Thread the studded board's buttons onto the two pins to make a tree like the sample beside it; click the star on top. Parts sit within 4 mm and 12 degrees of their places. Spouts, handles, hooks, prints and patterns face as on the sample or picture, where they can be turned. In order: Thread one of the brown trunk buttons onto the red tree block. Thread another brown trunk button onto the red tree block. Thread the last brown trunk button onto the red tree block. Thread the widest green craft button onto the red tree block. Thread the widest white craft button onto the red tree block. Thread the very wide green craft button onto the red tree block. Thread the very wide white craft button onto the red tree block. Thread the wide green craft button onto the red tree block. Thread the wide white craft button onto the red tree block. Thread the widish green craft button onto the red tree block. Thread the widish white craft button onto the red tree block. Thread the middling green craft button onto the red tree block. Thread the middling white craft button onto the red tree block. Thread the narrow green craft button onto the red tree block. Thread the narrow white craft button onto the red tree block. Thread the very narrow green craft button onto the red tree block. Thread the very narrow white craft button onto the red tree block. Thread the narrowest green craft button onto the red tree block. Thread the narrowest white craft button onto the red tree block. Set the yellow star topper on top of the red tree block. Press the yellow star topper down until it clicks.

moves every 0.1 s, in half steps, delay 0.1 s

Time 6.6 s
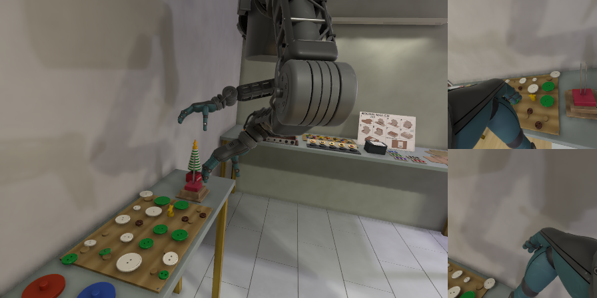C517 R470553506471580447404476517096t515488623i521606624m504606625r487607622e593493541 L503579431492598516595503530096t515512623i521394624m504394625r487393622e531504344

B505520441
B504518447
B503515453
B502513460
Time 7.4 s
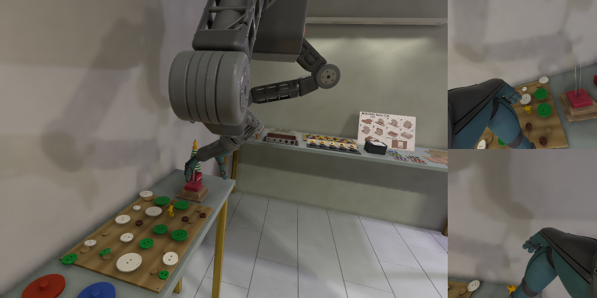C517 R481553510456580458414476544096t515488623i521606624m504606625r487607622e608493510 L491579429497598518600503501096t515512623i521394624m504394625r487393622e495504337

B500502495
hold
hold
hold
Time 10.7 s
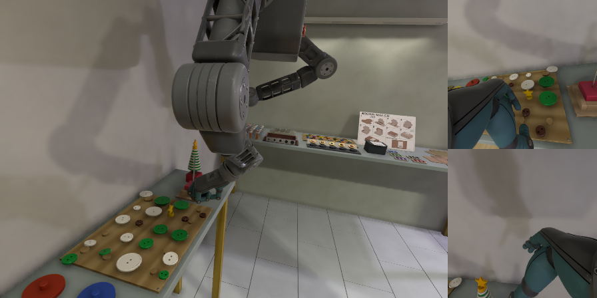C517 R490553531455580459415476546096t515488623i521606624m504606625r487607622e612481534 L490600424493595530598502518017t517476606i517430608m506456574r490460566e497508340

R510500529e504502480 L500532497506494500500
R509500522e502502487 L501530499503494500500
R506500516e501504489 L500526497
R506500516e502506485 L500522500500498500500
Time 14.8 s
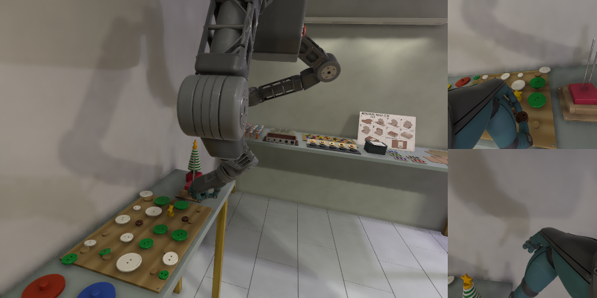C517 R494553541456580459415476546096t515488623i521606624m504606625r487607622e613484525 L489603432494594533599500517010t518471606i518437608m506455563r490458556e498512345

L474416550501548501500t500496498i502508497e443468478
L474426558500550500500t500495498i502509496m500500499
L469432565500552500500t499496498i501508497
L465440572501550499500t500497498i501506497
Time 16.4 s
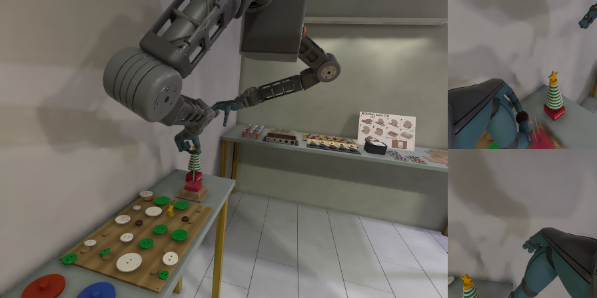C517 R494553541455580459415476546096t515488623i521606624m504606625r487607622e613484525 L473575469518595527583500444010t518471607i518437608m506455562r490457556e467506356

L508512512496498501500t499498499
L501510501
L503510503
L500510500
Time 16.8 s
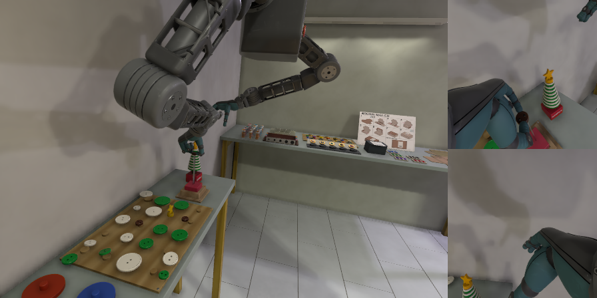C517 R494553541455580459415476546096t515488623i521606624m504606625r487607622e613484525 L475577472517596524584498446010t518471607i518437608m506455562r490457556e468510361

L500508500
hold
hold
hold
L499512499
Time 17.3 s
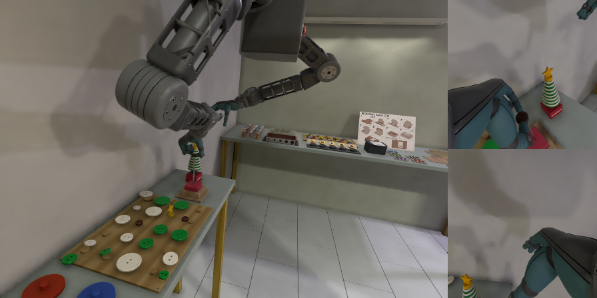C517 R494553541455580459415476546096t515488623i521606624m504606625r487607622e613484525 L476579473517596524584498446010t518471607i518437608m506455562r490457556e469510361

L500530500
L500554500e508510512
L501570501e510514518
L500580500e516518521
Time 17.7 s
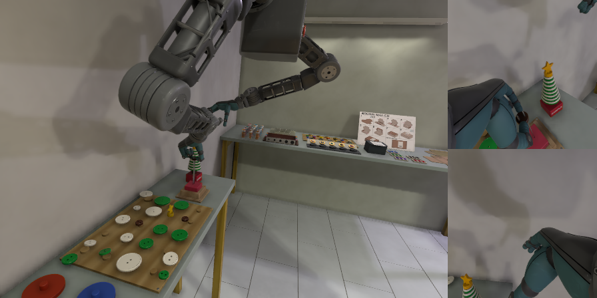C517 R494553541455580459415476546096t515488623i521606624m504606625r487607622e613484525 L475583473517596524584498446010t518471607i518437608m506455562r490457556e470512362

L500582500e521520521
L500580500t500497498e521520524
L499574499t500496498i501508496e520518525
L500554500t500495498i501509496e514514519
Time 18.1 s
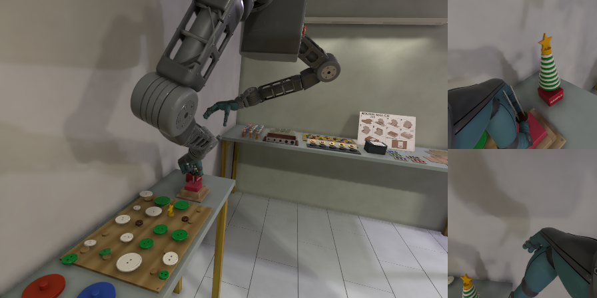C517 R494553541455580459415476546096t515488623i521606624m504606625r487607622e613484525 L475602473518596523584498446010t518471607i518437608m506455562r490457556e474515367

L500534500t500494497i501510495
L500516500t500497498i501507496
Li501506497
hold
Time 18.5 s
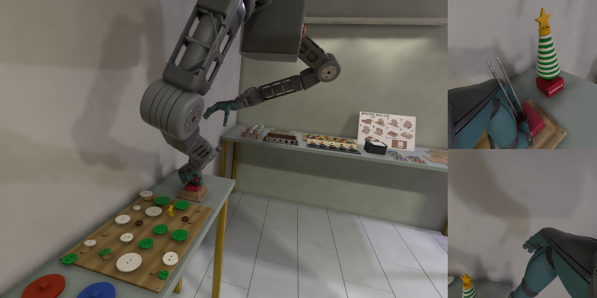C517 R494553541455580459415476546096t515488623i521606624m504606625r487607622e613484525 L476610472518596523584498446010t518471607i518437608m506455562r490457556e476518370

hold
Lt500498499i501505498
Lt500499499i500502499
Lt500501500i500499500
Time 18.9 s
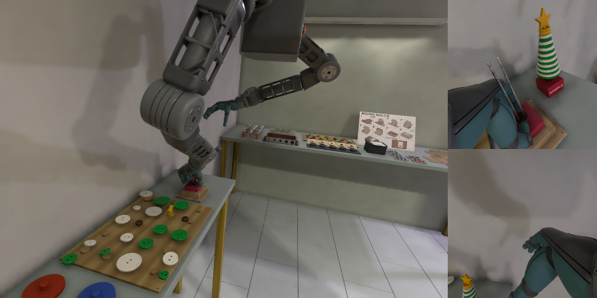C517 R494553541455580459415476546096t515488623i521606624m504606625r487607622e613484525 L475610472517596523584498446010t518471607i518437608m506455562r490457556e476518370

Lt500504500i500497500
Lt499506501i499495500
Lt499506500i499493500m500501505r500502504
Lt499502499i499496499m500501506r500501505
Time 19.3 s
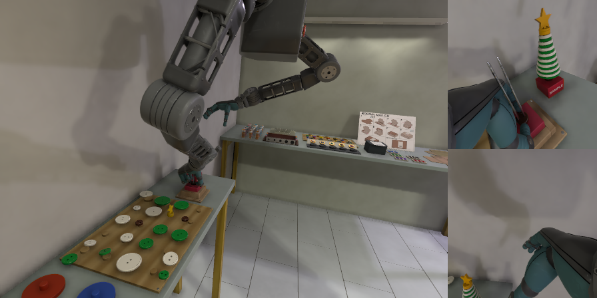C517 R494553541455580459415476546096t515488623i521606624m504606625r487607622e613484525 L475610472517596523584498446015t518475607i517434608m506455562r490457556e476518370

Lm500499507r500501505
L497498497m500500506r500501505
L494488484m500500505r500501505
L489476464500496500500r500501504
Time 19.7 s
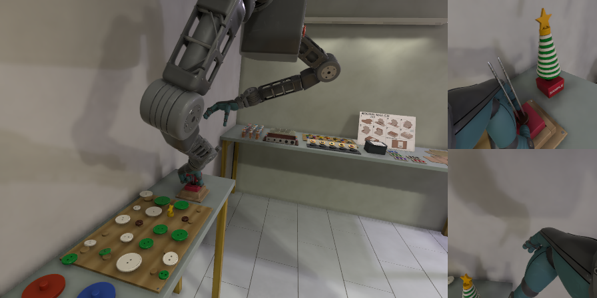C517 R494553541455580459415476546096t515488623i521606624m504606625r487607622e613484525 L475610472517596523584498446019t517477606i517430607m506456572r490459563e476518370

L488472433501484501500m500500502
L492476410501468501500e528478424
L501484402503454500500e542480427
L505490407503448500500e550486439
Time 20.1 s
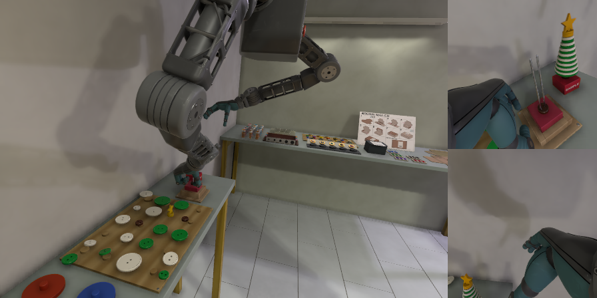C517 R494553541456580459415476546096t515488623i521606624m504606625r487607622e613484525 L473604458513596526591499459019t517477606i517429607m506456574r490460566e478514358

L511498410503444500500e557490452
L511504413503442503500e555494462
L512508414503442503500e551494470
L515512414503442500500e548496476
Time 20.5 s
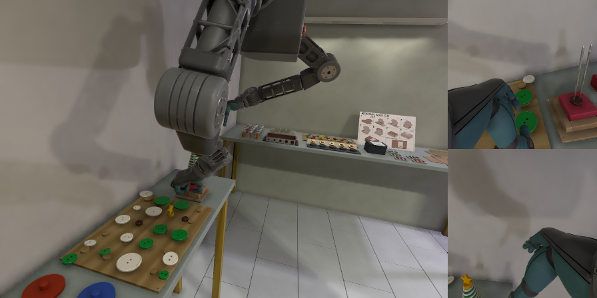C517 R494553541456580459415476546096t515488623i521606624m504606625r487607622e613484525 L474604439500595532600500498019t517477606i517429607m506456574r490460566e489511347

L516518410503444500500e544494480
L516526410501450501500
L513532427501464501500
L507536451501478501500
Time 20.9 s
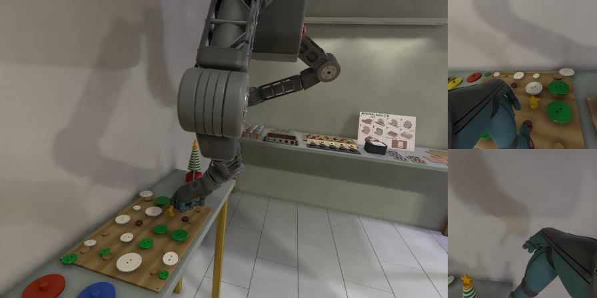C517 R494553541456580459415476546096t515488623i521606624m504606625r487607622e613484525 L477608421488594532594501534019t517477606i517429607m506456574r490460566e498510343

L501524477
L500510494
hold
hold
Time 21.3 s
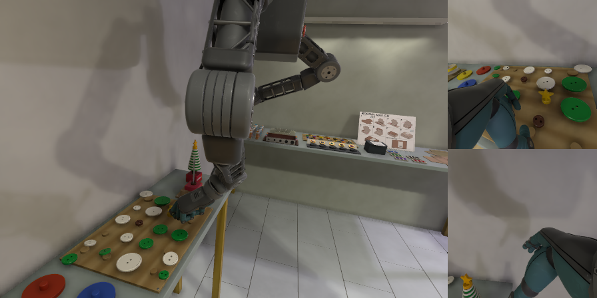C517 R494553541456580459415476546096t515488623i521606624m504606625r487607622e613484525 L477612417485594532592501540019t517477606i517429607m506456574r490460566e500510342

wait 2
L493506517499494499500
L488516532499490499500
L486528539500488500500
L490536528500488500500
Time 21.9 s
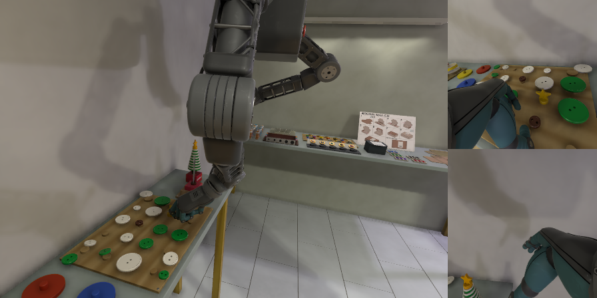C517 R494553541455580459415476546096t515488623i521606624m504606625r487607622e613484525 L476613419485594531591500542019t517477606i517429607m506456574r490460566e501513346

L492532515
L495524507e496512520
L499512499
L500504500
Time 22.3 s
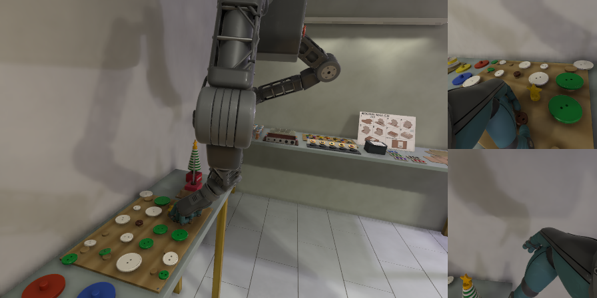C517 R494553541455580459415476546096t515488623i521606624m504606625r487607622e613484525 L475619424483594530588500548019t517477606i517429607m506456574r490460566e502517353

hold
hold
L500502500t500494500i500506500
Lt500488500i501511500
L500502500i501510500
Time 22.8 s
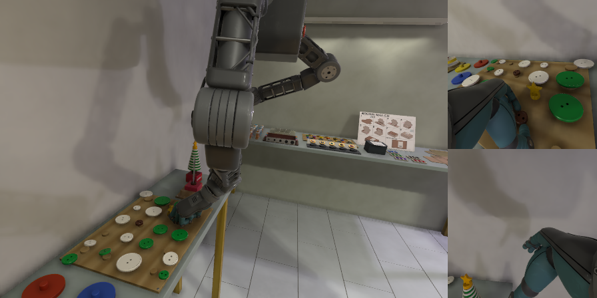C517 R494553541455580459415476546096t515488623i521606624m504606625r487607622e613484525 L475620424483594530588500548015t517474606i517433607m506456574r490460566e502517353

Lt500494500i500502500
Lt500502499i501503498m500500499r500500499
Lt500498497i501507496m500500497r500500497
L500494500t500495496i502510495
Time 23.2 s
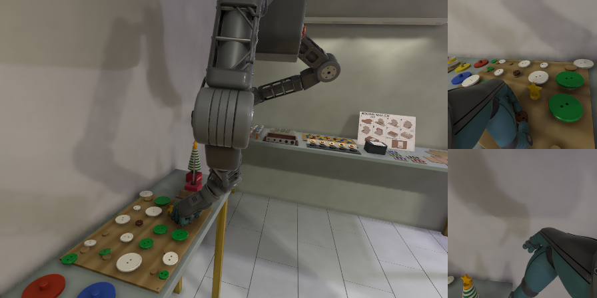C517 R494553541455580459415476546096t515488623i521606624m504606625r487607622e613484525 L474620424483594530588500548010t518471606i518436608m506456574r490460566e502517353

L503482500t500493497i501508496m500500497r500500497
L500468500t500493497i501510496m500500497r500500497
L499460499t500496498i501507498m500500497
L499470499t500497499i501506499m500500497r500500497
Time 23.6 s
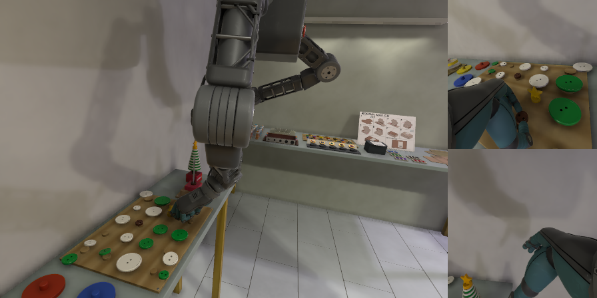C517 R494553541455580459415476546096t515488623i521606624m504606625r487607622e613484525 L475616424483594530588500548009t518471606i518436608m506456569r490460561e502516351

Li501506498m500500497
Lm500500497r500499497
Lm500500497
L501494501
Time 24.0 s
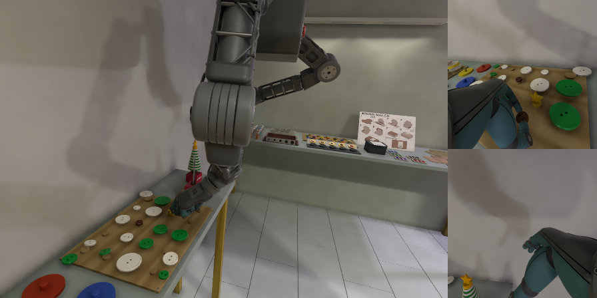C517 R494553541455580459415476546096t515488623i521606624m504606625r487607622e613484525 L475613424483594530588500548009t518471607i518437608m506456566r490459558e502515349

L501470504m500499498r500499498
L501440510e493486480
L501410528e491486481
L503390548r500499500e495494494
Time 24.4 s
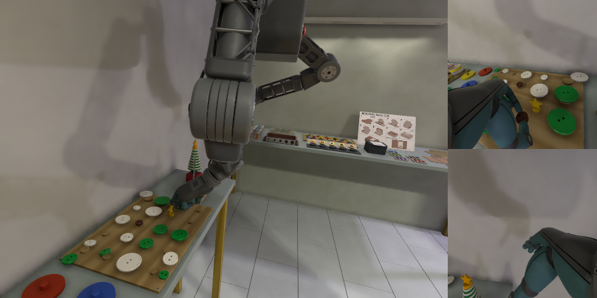C517 R494553541455580459415476546096t515488623i521606624m504606625r487607622e613484525 L475605425483594530588500548010t518471607i518437608m506455563r490458556e501514347

L507390571500494500500t500495497i502507496e505514520
L509398586497490500500t500494497i502508496e513532550
L510412604496486498500t500493497i502509496e519550585
L511426611495482497500t500492496i501510495e522554609
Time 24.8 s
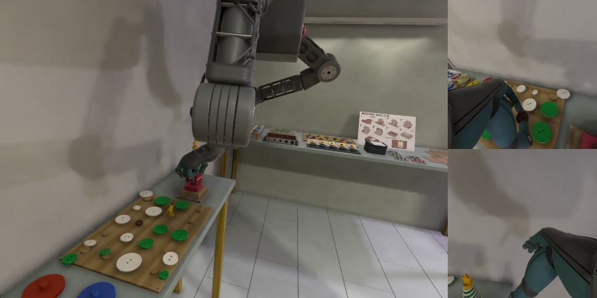C517 R494553541455580459415476546096t515488623i521606624m504606625r487607622e613484525 L476583440482594528586501552010t518471607i518437608m506455563r490457556e502516350

L510448617496482496500t500493497e522552627
L512466615497486497500t500497498i501506497m500500499r500500499e535540627
L508488590499492499500i501506497e543524599
L508504557499496499500e532510563
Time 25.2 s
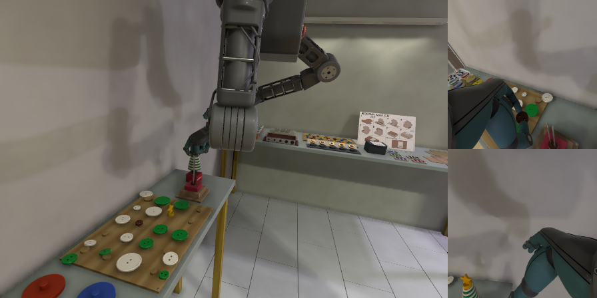C517 R494553541455580459415476546096t515488623i521606624m504606625r487607622e613484525 L479573463482596524579500561010t518471607i518437608m506455563r490457556e507526374

L503510524
hold
Lr500500501
Lm500500501
